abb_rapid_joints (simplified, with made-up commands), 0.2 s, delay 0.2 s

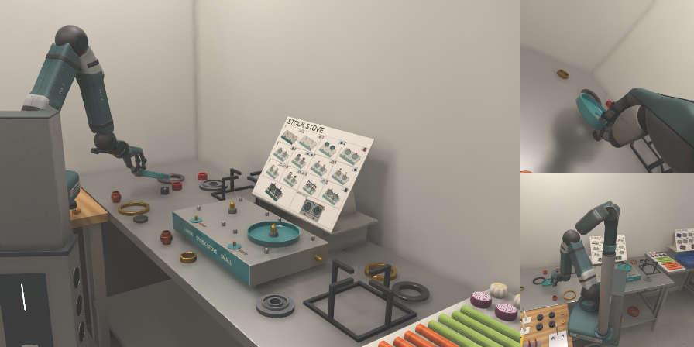R joints 33 25 143 -44 0, 456 -238 110, 27 -17 -95, 79 -52 32, 0, tips 15 40 123, 24 55 126, 6 56 126. Torso joints 684. Base. Camera -1528 -564 695, 95 -7 -29, -7 -100 1
MoveAbsJ [32.9,25.0,143.1,-44.0,0.4], v10, fine, tool0;
g_MoveTo 0.0;
Set_thumb [15.1,40.3,122.9];
Set_index [23.6,54.8,125.6];
Set_middle [5.9,55.8,126.0];
Set_torso [684.3];
Set_base [0.0,0.0,0.0];

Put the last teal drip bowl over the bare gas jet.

MoveAbsJ [45.9,20.8,143.8,-40.7,0.0], v300, fine, tool0;
Set_thumb [17.2,53.9,117.7];
Set_index [21.8,46.3,122.4];
Set_middle [5.6,46.2,120.8];
